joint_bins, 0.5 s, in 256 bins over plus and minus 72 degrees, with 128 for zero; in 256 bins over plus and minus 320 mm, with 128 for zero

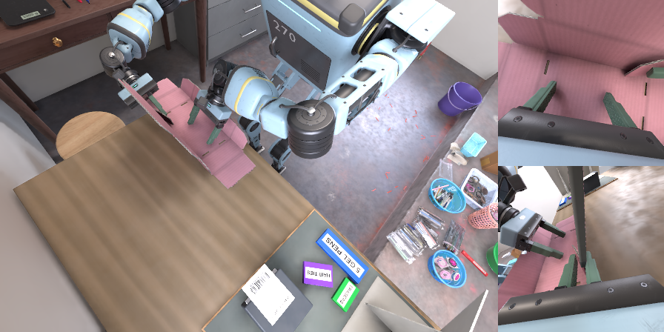R joints 80 44 -65 75 -42 64 -81, 539 -151 799, -7 94 -34, 98 0 -21, 15. L joints 113 5 -109 106 48 -82 109, 469 -37 778, 51 -1 -86, -1 -100 0, 89. Torso joints 370. Base. Camera 741 332 1448, -40 -23 -89, -71 69 15

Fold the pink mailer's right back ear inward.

128 127 128 127 128 129 128 49 128 128 128 128 128 128 128 208 128 128 128 128
